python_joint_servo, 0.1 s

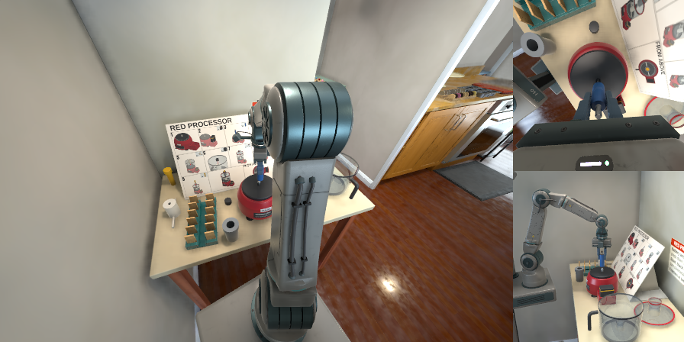R joints 28 10 7 108 -2 61 -80, 461 -158 226, 0 -1 -100, 86 -50 0, 26. Torso joints 554. Base. Camera -2 111 684, 66 -36 -66, -48 -88 0
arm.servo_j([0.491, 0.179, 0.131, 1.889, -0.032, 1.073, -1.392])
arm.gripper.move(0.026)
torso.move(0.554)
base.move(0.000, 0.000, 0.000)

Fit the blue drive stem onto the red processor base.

arm.servo_j([0.482, 0.179, 0.136, 1.902, -0.030, 1.062, -1.377])
arm.gripper.move(0.016)
